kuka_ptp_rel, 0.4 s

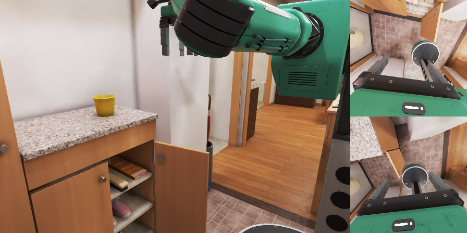R joints 109 12 -92 84 -72 94 -107, 577 37 615, 0 0 -100, 0 -100 0, 110. L joints 50 88 -18 131 111 -115 47, 345 423 621, 0 0 -100, 0 -100 0, 110. Torso joints 737. Camera -87 984 614, 60 -75 -27, -78 -62 0

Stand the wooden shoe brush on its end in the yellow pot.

R: PTP_REL {A1 -0.01, A2 -0.06, A3 -0.01, A4 -0.09, A5 0.04, A6 0.08, A7 -0.03}
L: PTP_REL {A1 -1.40, A2 -0.22, A3 -1.05, A4 0.01, A5 -1.92, A6 1.61, A7 -0.58}
